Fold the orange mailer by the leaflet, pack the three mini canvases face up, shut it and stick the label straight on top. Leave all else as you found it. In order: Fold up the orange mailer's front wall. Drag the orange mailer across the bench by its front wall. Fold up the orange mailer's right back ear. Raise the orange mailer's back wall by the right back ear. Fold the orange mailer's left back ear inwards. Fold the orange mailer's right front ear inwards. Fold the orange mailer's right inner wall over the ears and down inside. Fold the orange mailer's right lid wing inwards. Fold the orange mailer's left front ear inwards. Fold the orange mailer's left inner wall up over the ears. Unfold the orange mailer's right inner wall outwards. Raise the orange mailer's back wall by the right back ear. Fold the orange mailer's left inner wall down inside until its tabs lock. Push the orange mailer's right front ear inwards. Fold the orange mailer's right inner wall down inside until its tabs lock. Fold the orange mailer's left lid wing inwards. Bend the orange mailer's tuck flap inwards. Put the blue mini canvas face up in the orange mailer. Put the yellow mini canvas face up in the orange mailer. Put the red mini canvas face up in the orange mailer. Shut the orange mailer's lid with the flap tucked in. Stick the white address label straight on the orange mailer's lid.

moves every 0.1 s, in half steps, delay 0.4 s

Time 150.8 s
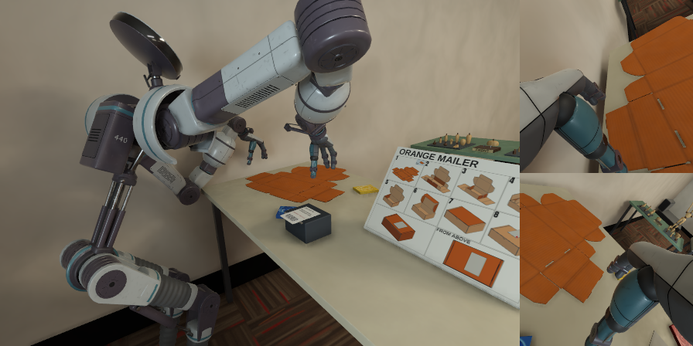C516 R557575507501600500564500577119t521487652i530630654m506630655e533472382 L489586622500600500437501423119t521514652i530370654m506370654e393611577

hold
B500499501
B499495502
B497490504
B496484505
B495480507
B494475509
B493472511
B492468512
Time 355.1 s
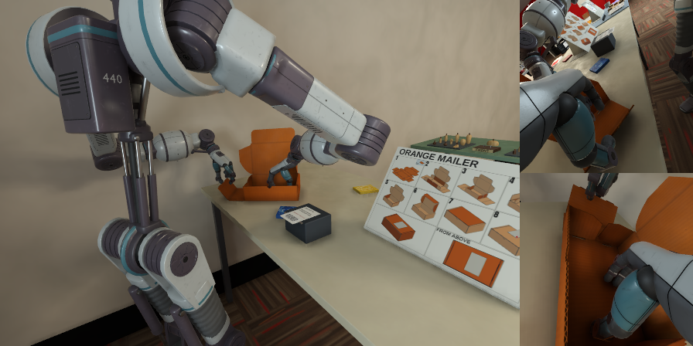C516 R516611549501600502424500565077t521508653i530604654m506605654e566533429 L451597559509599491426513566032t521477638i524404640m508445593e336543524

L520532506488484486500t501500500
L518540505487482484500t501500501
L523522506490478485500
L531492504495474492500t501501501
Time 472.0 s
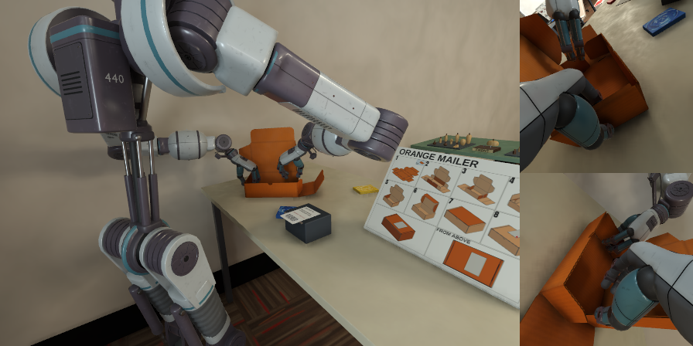C516 R531593556513589544404500527036t522530653i530586655m506585654e572528419 L477608568500600503401500517004t522452651i529428654m506427653e347536536

R444496472498534518500
R444502472499534517500t500498500i500502500m500502500 Li500519492m501512494
R442506473500532519500t500495500i500505500m500506500
R442506473500532519500t500491500i500509500m500509500 L499504498
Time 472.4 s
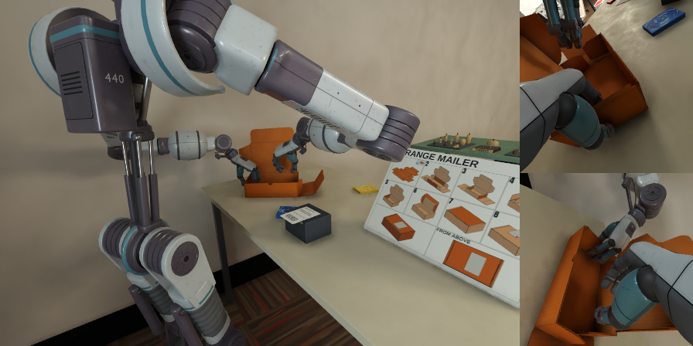C516 R524585550511590541411490545036t522530653i530586655m506586654e574527412 L477608568500600503401500517004t522452651i529428654m506427653e347536536

R442504473498534518500t500492500i500508500m500508500
R442504473498534518500m500505500
R441504476499534517500
R441508476499534517500
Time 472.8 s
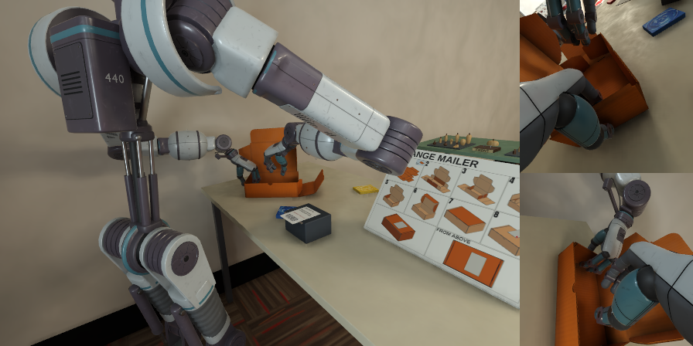C516 R512584544509592538427480565039t522528653i530588655m506588654e571534405 L477608568500600503401500517003t522452651i529428654m507428653e347537536

R440510485499534517500
R440514492499534517500
R440518503499534517500
R443522511499534517500 Lt503481493
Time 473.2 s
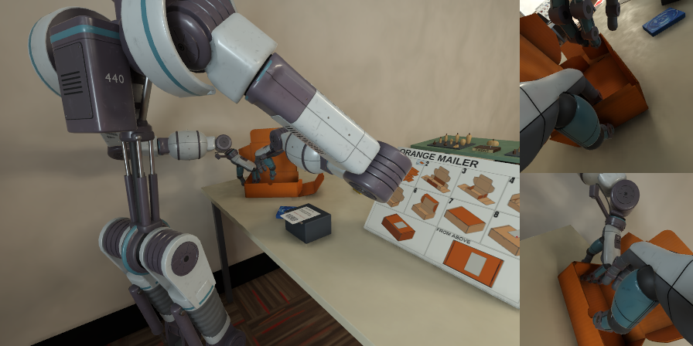C516 R500584539505593535448473581055t521521653i530596655m506596654e561547398 L477608568500600503401500517003t522452651i529428654m507428653e347536536

R451522516498534516500
R459520517498532516500
R468516514498524511500
R478512510499516506500
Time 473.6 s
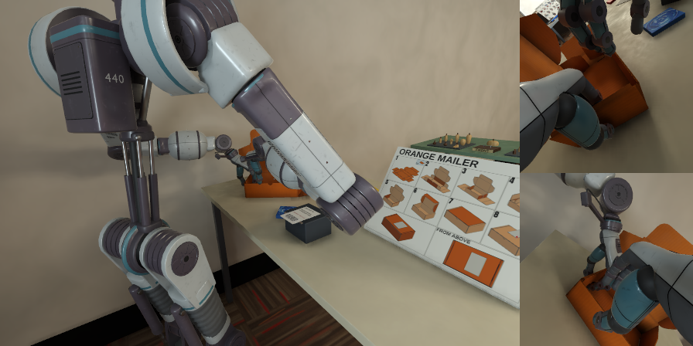C516 R488586537501594534473468591055t521520653i530596655m506596654e543563393 L477608567500600503401500517003t522452651i529428654m507428653e347537536

hold
R496504501
Lm500512493
R498502501500500500500
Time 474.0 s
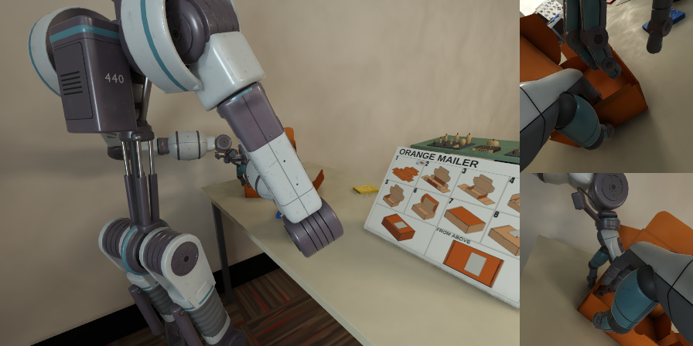C516 R479590540497594533497467594055t521520653i530596655m506596654e522575394 L477608567500600503401500517003t522452651i529428654m507428653e347537536

hold
R501504504
R502508506
R501508509
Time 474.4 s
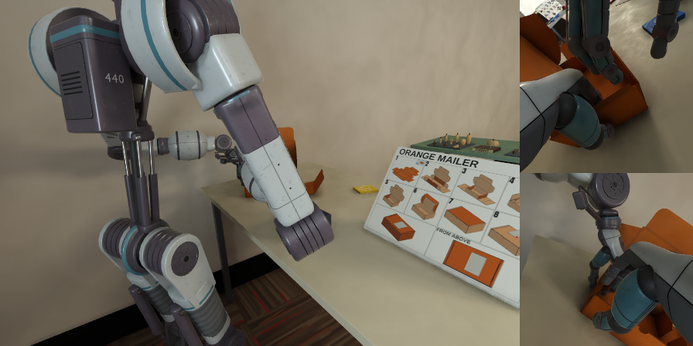C516 R477591541498594533500467595055t521520653i530596655m506596654e518577394 L477608567500600503401500517003t522452651i529428654m506428653e347536536

R502508511
hold
hold
hold
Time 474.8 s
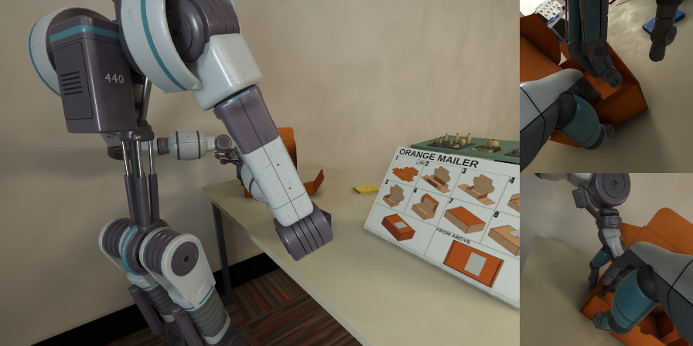C516 R477592542498594533500467595055t521520653i530596655m506596654e518577394 L477608567500600503401500517003t522452651i529428654m506428652e347537536

R500502500
R500506500
R500512500 Lt503482494m501513493
R500516500
R500516500
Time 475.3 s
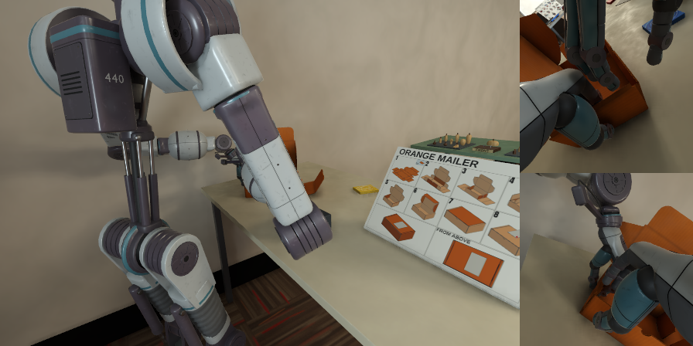C516 R478592543498594533500467595055t521520653i530596655m506596654e518577395 L477608567500600503401500517003t522452651i529428654m506428652e347537536

R500514500
R500518500
R500522500
R501526502i499500500
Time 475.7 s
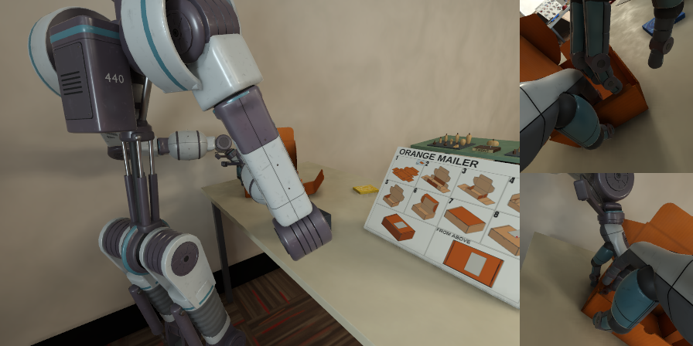C516 R478595543498595533500467595055t521520653i530596655m506596654e517577395 L477608567500600503401500517003t522452651i529429654m507428652e347537536

R501526502
hold
R502524503
Ri501497501
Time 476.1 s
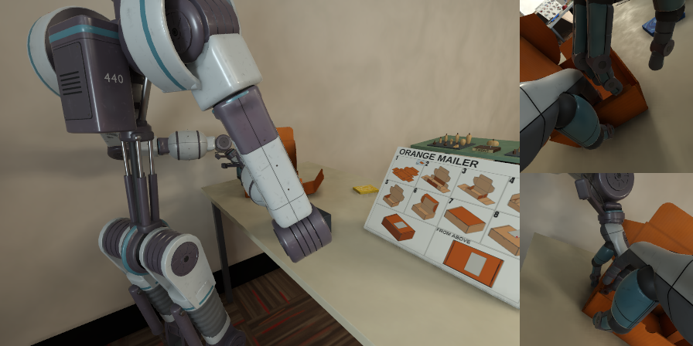C516 R478595543497594535500465594056t521520653i530597654m506596654e517577393 L477608567500600503401500517003t521452651i529429654m507428652e347536535

R503524505
R503528505
R503534505i500497501
R503540505i500496501
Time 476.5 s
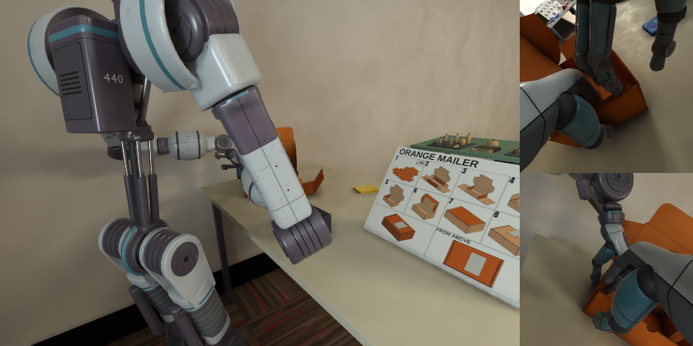C516 R477596542497593536500464593057t521520653i529598654m506596654e517577392 L477608567500600503401500517003t521452651i529429654m507428652e347537535

R503542505
R503544505
R504546507i500495501
R504546507i500494501
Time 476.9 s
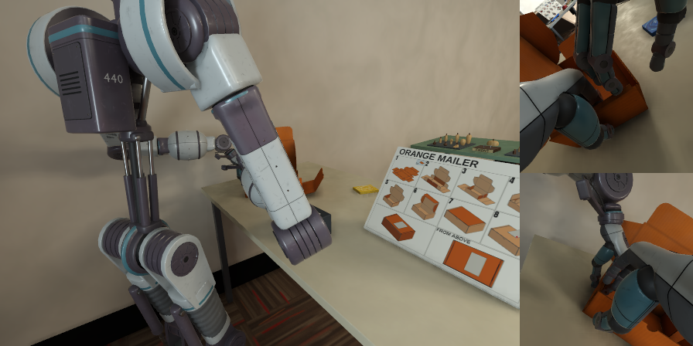C516 R477596542497593537500463593057t521520653i530598654m506596654e516577392 L477608567500600503401500517003t521452651i529429654m507428652e347537535

R504546507
R505548508i500493500
Ri500492500 Lt505482493m500513492
hold
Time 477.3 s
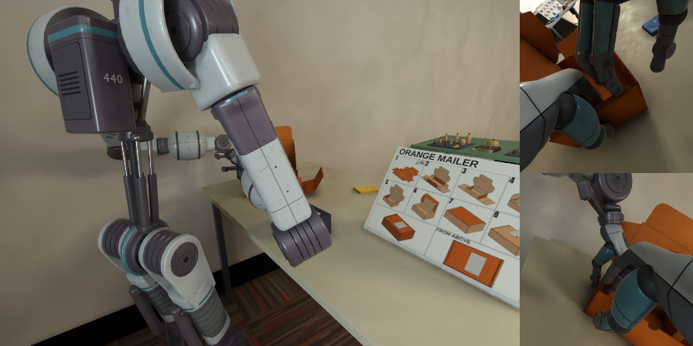C516 R477596542496592539500461592057t521520653i530599655m506596654e516577390 L477608567500600503401500517004t521452651i529429654m507428652e347537535

Ri499491500
hold
hold
Ri500491500
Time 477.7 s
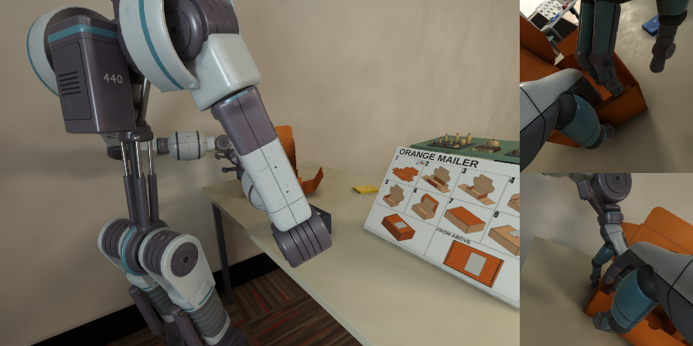C516 R477596542496592540500460592057t521520653i530598655m506596654e516578390 L477608567500600503401499517004t521452651i529429654m507428652e347537535

R506546506i500490500 L498502501
R508546505 L497502502
R508546505i500490501
R508546505 L495502503
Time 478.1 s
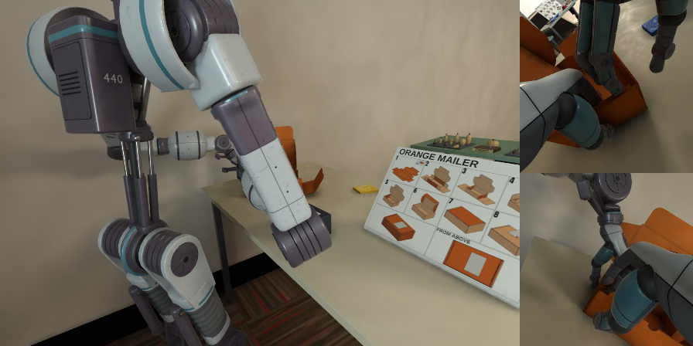C516 R477596542496592540500460592057t521520653i529598654m506596654e516578390 L477608567500600503401499517004t521452651i529429654m506428652e347537535

R508546505i500489500
R509548503i499489500 L495502503
L494502502
R509548503i498488499
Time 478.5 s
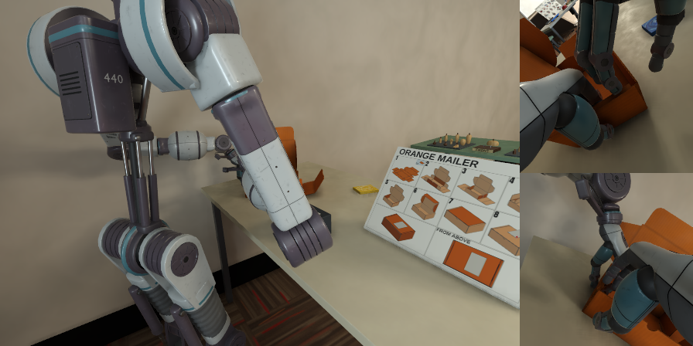C516 R478596542496592540500460592057t521520653i530598655m506596654e516577390 L477608567500600503401500517003t521452651i529428654m506428652e347537535

Lt505484495i501520491
R508546505i498487499
R508546505i498486499
L496502501
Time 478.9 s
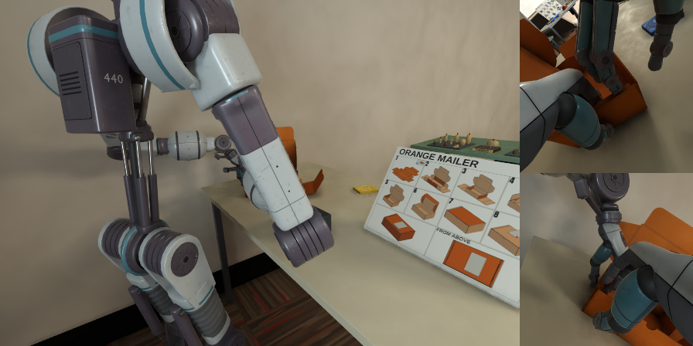C516 R478596542496592540499460592057t521520653i531598655m506596654e517577389 L476608567500600503401500517003t521451651i529428654m506428652e347537535

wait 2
Ri497486499 Lt503488496i498514494m500510494
Ri497485499 L497504499t502492497i498511495m500508496
Lt502495498i498509496m500506497
L498504501t502497500i499509497m500506498
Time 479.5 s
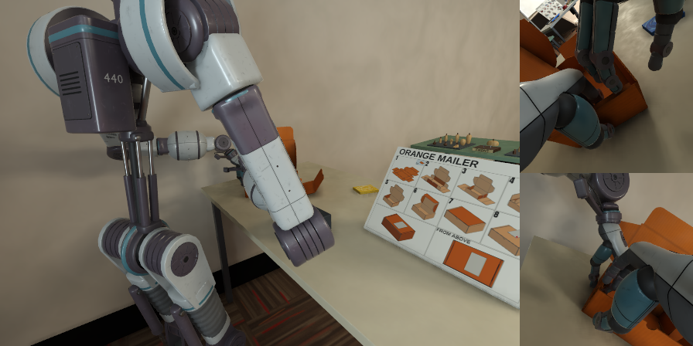C516 R478596542496592540499460592057t521520653i531598655m506596654e517577390 L476608568500600503401500517004t522452651i532428654m506428652e347537535

Ri498485498 Lt502498500i499508497m500505498
Ri498484498 Lt501498500m500504498
Lt501498499
Lt501499500i500507498m500503499
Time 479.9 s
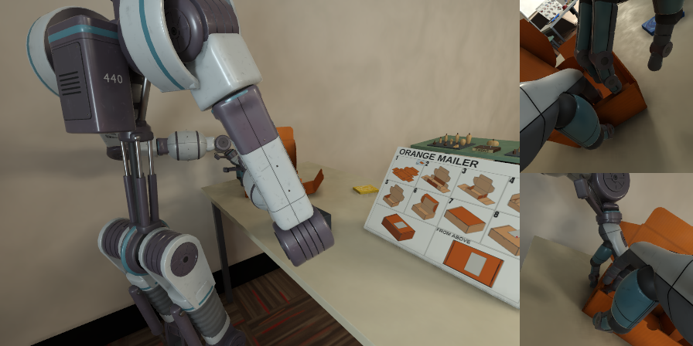C516 R478596542496592540499460592056t521520653i530597655m506596654e517577390 L476608567500600503401500517005t522452651i530427654m506427652e347537535

hold
Ri498484498
hold
Ri499483498 Lt500499500i500506498
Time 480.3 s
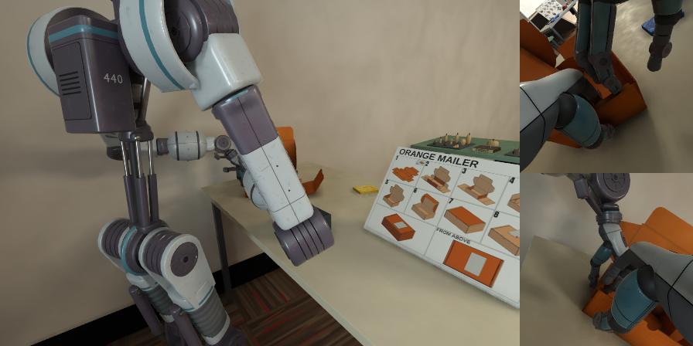C516 R478596542496592539499460592056t521520653i530597655m506596654e517577390 L476608567500600503401500517006t522453652i530427654m506427653e347537535

R510548501 L502504503
hold
Lt500497499i500507498m500504499
Li500507498
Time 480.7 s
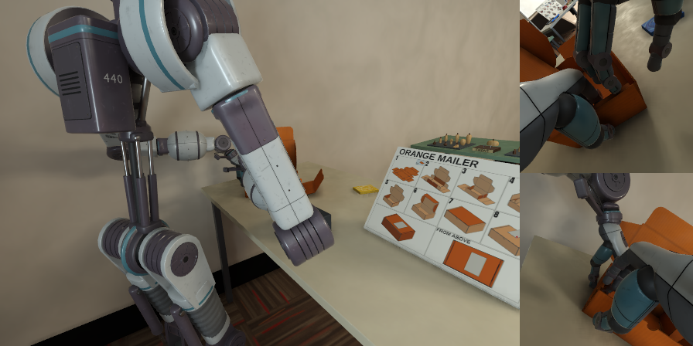C516 R478597542496592539499461592056t521520653i530597654m506596654e517577390 L476608567500600503401500517006t522453652i530427654m505427653e347537535

R512532507485504495500 L502504503
Ri498482498
hold
hold
Li500505498
